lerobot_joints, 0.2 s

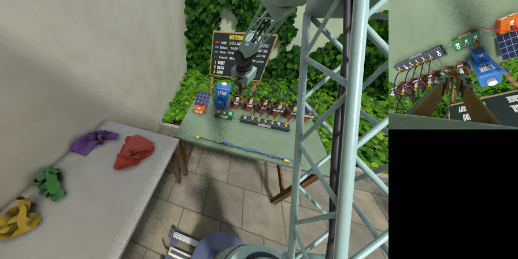R joints -16 39 94 -37 25 76, 978 173 277, 48 -13 -87, 47 87 13, 14. Torso joints 152. Base. Camera 56 235 782, 65 22 -73, 31 -95 0
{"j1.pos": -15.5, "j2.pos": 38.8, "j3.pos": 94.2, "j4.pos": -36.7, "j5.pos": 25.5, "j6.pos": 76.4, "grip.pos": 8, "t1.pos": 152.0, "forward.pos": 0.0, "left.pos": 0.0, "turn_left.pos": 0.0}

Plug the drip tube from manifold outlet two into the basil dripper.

{"j1.pos": -16.9, "j2.pos": 41.0, "j3.pos": 93.6, "j4.pos": -59.4, "j5.pos": 23.7, "j6.pos": 95.0, "grip.pos": 0, "t1.pos": 152.0, "forward.pos": 0.1, "left.pos": -0.2, "turn_left.pos": 0.0}
